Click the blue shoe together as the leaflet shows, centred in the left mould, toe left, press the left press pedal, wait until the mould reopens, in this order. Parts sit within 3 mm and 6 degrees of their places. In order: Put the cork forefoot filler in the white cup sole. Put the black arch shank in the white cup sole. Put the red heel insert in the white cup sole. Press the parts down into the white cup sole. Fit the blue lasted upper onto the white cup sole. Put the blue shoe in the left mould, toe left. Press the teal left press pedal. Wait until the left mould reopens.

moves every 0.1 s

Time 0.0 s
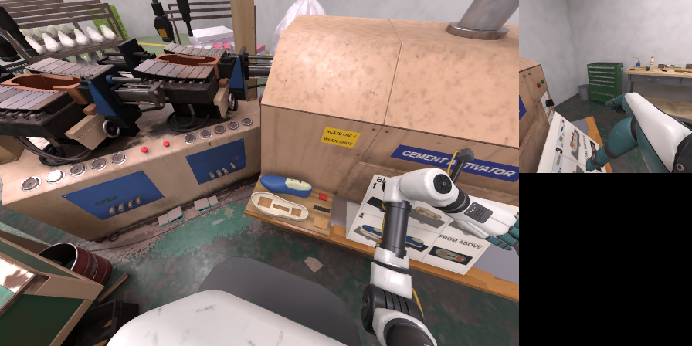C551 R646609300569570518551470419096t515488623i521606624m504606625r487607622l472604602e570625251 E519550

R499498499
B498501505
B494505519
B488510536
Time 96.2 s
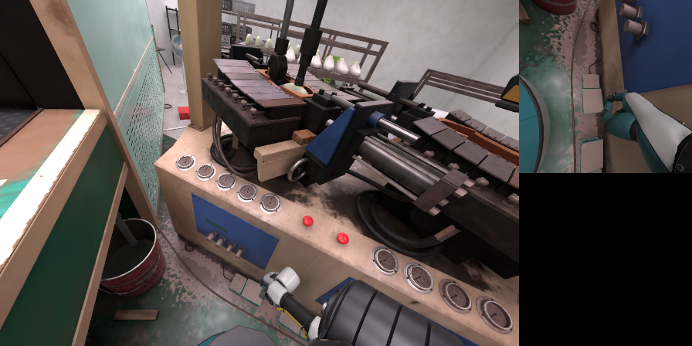C541 R551735308519591463457542580000t533578595i529610621m505541564r490538559l478537554e576629250 E457531

R500480499e497481499
R500479499e498480499
R500478499e498480499
R500479499e498480500
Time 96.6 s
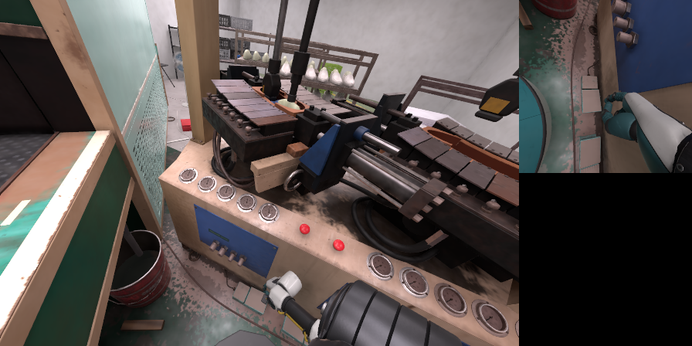C539 R547737313519591463457542580000t533578595i529610621m505541564r490538559l478537554e571631255 E457531

R500480499e497481500
R500478500e499480500
R500478500e499480499
R500479499e499480500
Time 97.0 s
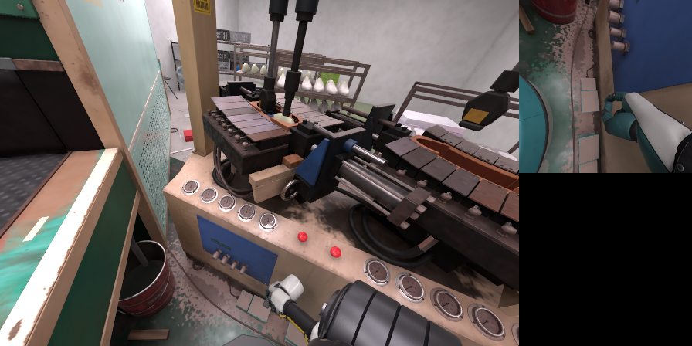C538 R543739317520591463457542580000t533578595i529610621m505541564r490538559l478537554e567633259 E457531

R500479499e498480500
R500477499e499479500
R500477499e499479500
R500478499e499480500
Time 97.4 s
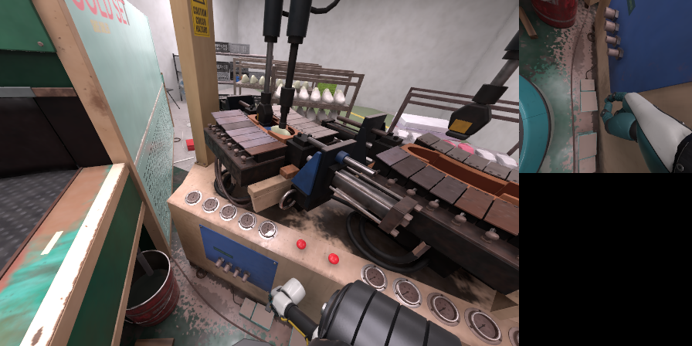C536 R539740320520591463456542580000t533578595i529610621m505541564r490538559l478537554e563635262 E457531

R500478500e499480500
R500479500e498480501
R500479499e499480500
R500479499e499480500
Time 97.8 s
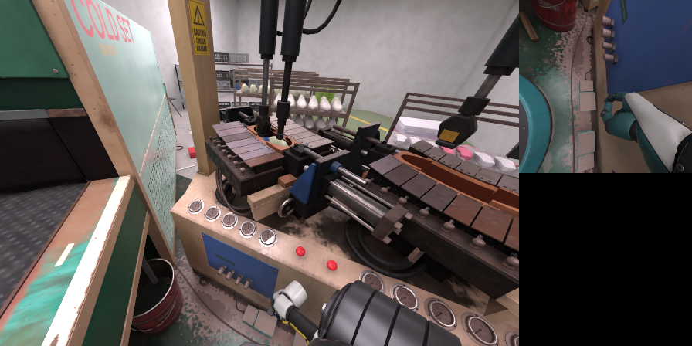C535 R537742323520591463456542580000t533578595i529610621m505541564r490538559l478537554e560636265 E457531

R500479499e499480501
R499478500e499480501
R499477500e499479501
R500478499e498479501
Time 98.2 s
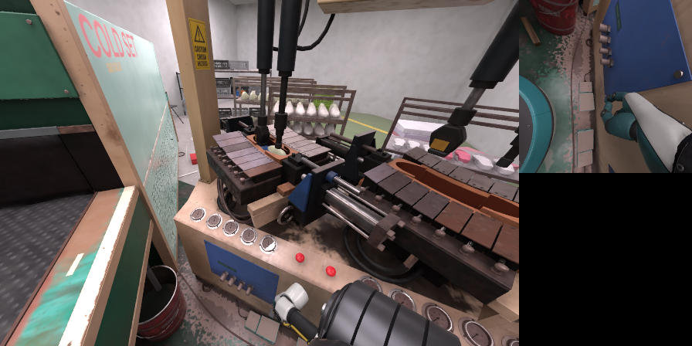C534 R535742326520591463456542580000t533578595i529610621m505541564r490538559l478537554e558636267 E457531

R500478499500500499500e498479501
R500478499e499479501
R500478499e499479501
R500479499e498479502
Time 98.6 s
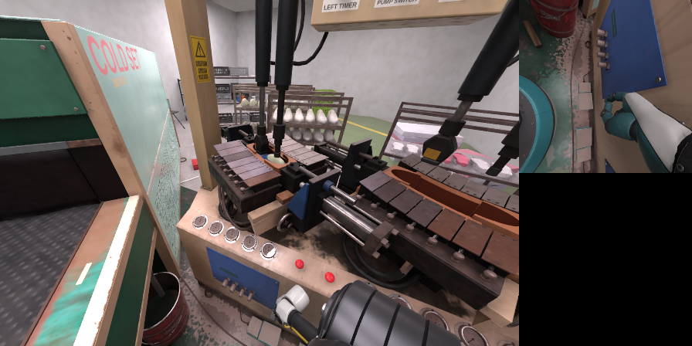C533 R533743327520591463457542580000t533578595i529610621m505541564r490538559l478537554e556637269 E457531

R500478499e499479502
R499478500e499478502
R500479499e499479502
R499480499e497479503
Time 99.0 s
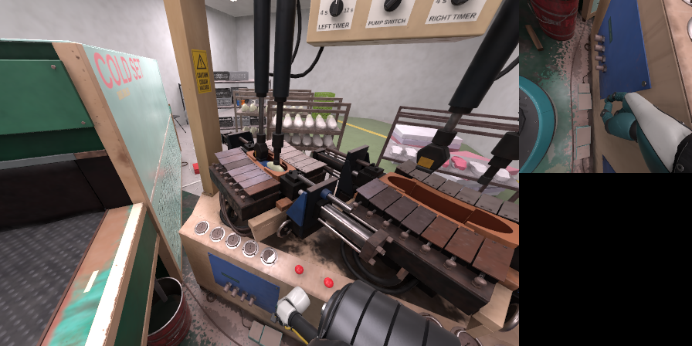C532 R532744328520591463456542580000t533578595i529610621m505541564r490538559l478537554e554638270 E457531

R500483499e495480504
R499486500e495484504
R499490500e498490503
R499493500e500495502
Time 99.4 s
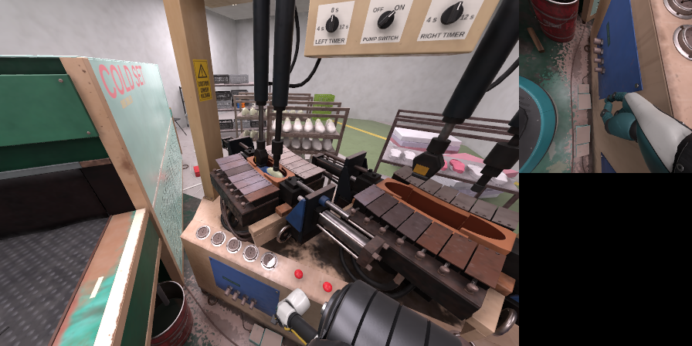C532 R532746328520591463456542580000t533578595i529610621m505541564r490538559l478537554e552638271 E457531

hold
R500497500
hold
hold
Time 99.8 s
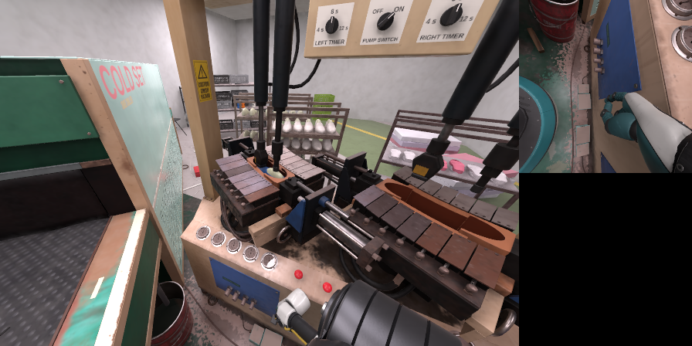C532 R532746328520591463457542580000t533578595i529610621m505541564r490538559l478537554e552638271 E457531

hold
hold
Rt500498502i499500500
Rt499484516i497499501m500498512r500498505l500500501
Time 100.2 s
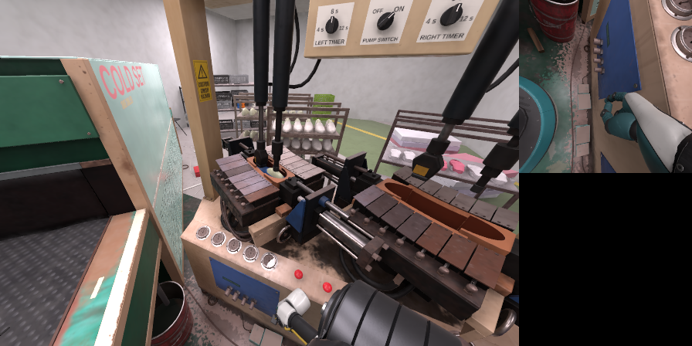C532 R532746329520591463457542580000t533578595i529610621m505541564r490538559l478537554e552638271 E457531

Rt494457530i495498503m499510541r500496524l502495511
Rt489431529i494496503m499541557r498525557l500506540
Rt486427514i495497502m498565546r497560557l496540553
Rt487448500m499556521r498572535l492571534
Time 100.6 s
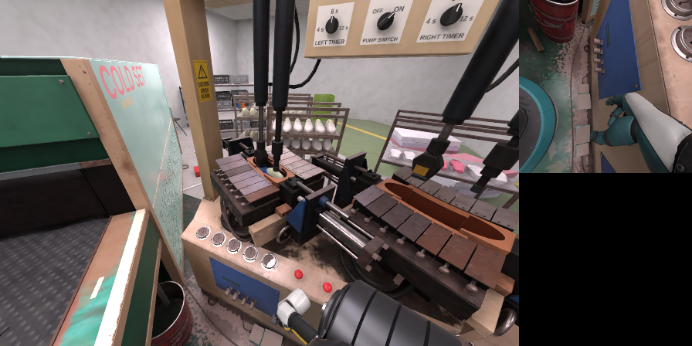C532 R532746329520591463457542580061t523515628i522607624m504574622r488557615l477542595e552638271 E457531

Rt492473495l496557510
Rm500511499r500520498l497528496
Rm500504500r500505499l500510496
Rl499506497
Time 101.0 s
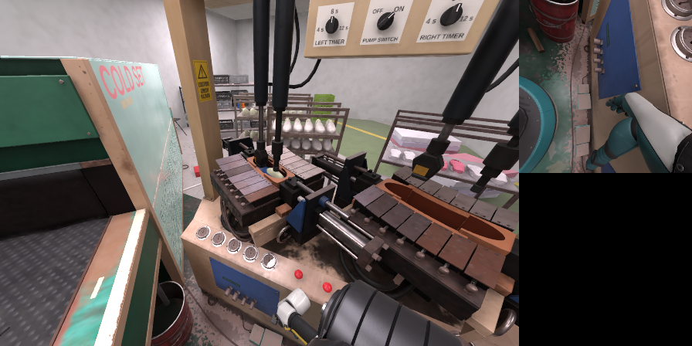C532 R532746329520591463456542580096t515488623i521606624m504606625r488606622l473600604e552638271 E457531

Rr500501500
hold
hold
hold
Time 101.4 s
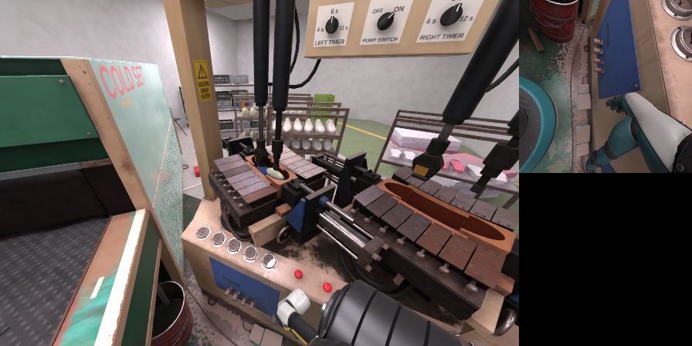C532 R532746329520591463457542580096t515488623i521606624m504607625r488607622l472602604e552638271 E457531

hold
hold
hold
hold
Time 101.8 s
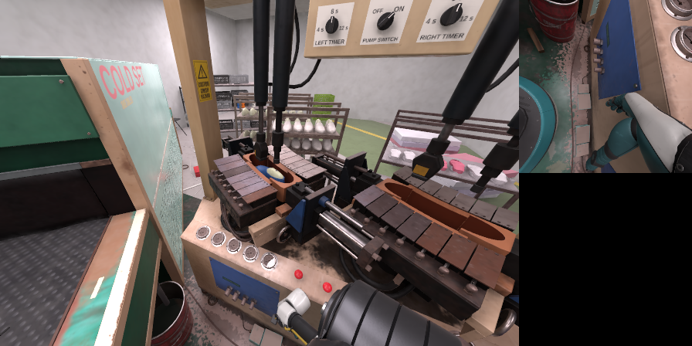C532 R532746329520591463457542580096t515488623i521606624m504607625r488607622l472602604e552638271 E457531

hold
hold
hold
hold
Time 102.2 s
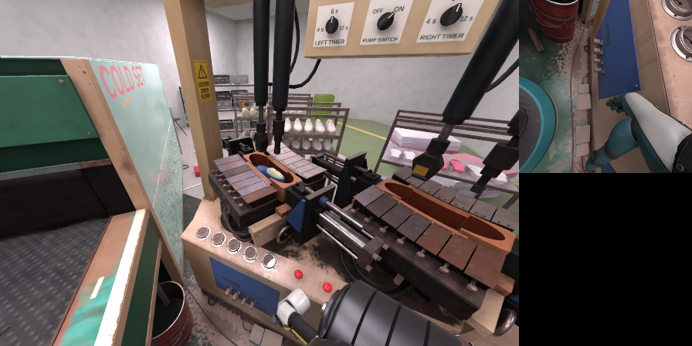C532 R532746329520591463457542580096t515488623i521606624m504607625r488607622l472602604e552638271 E457531

hold
hold
hold
hold
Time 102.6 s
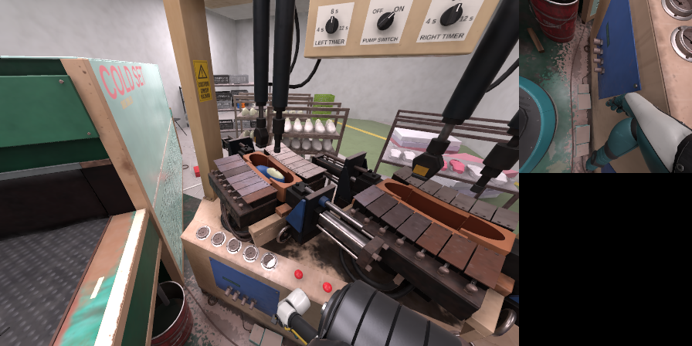C532 R532746329520591463457542580096t515488623i521606624m504607625r488607622l472602604e552638271 E457531

hold
hold
hold
hold
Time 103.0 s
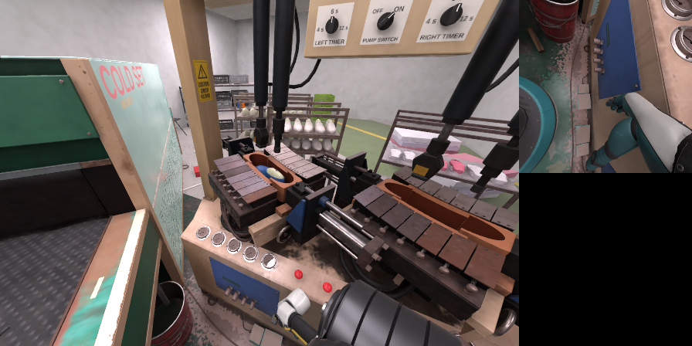C532 R532746329520591463457542580096t515488623i521606624m504607625r488607622l472602604e552638271 E457531

hold
hold
hold
hold
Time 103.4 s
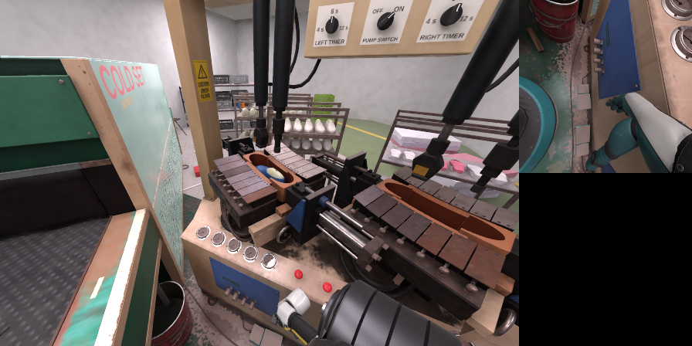C532 R532746329520591463457542580096t515488623i521606624m504607625r488607622l472602604e552638271 E457531

hold
hold
hold
hold
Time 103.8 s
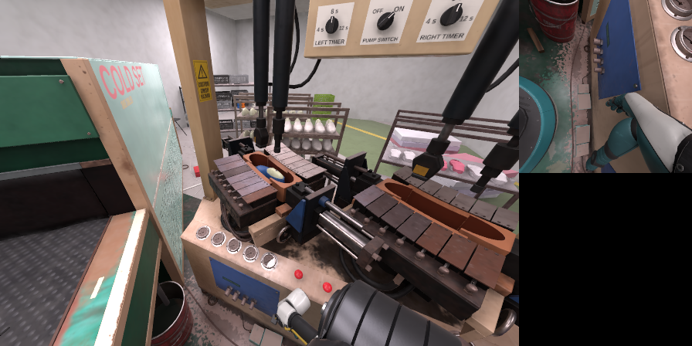C532 R532746329520591463457542580096t515488623i521606624m504607625r488607622l472602604e552638271 E457531

hold
hold
hold
hold
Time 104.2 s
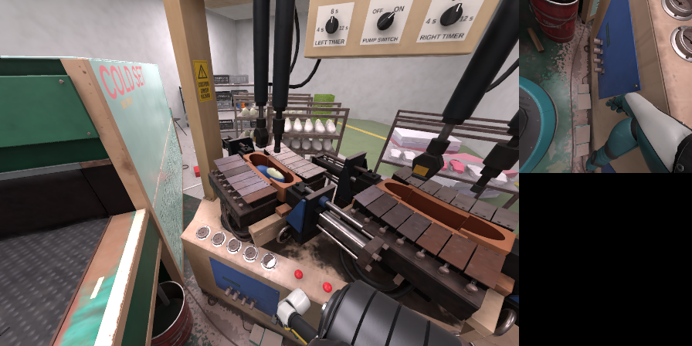C532 R532746329520591463457542580096t515488623i521606624m504607625r488607622l472602604e552638271 E457531

hold
hold
hold
hold
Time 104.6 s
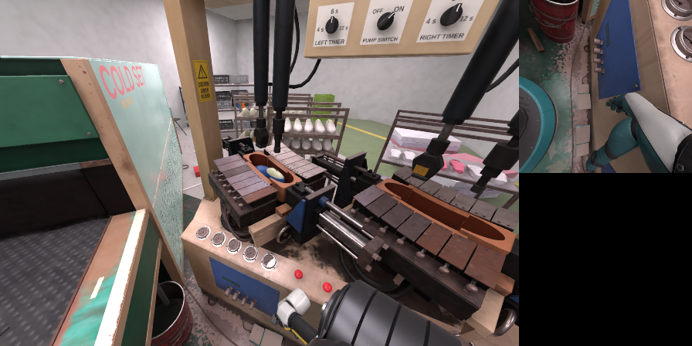C532 R532746329520591463457542580096t515488623i521606624m504607625r488607622l472602604e552638271 E457531

hold
hold
hold
hold
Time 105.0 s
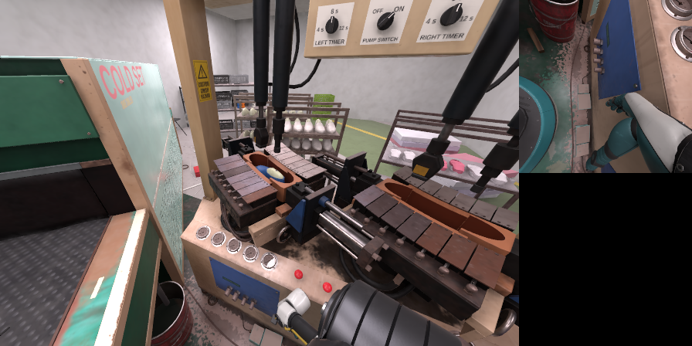C532 R532746329520591463457542580096t515488623i521606624m504607625r488607622l472602604e552638271 E457531

done
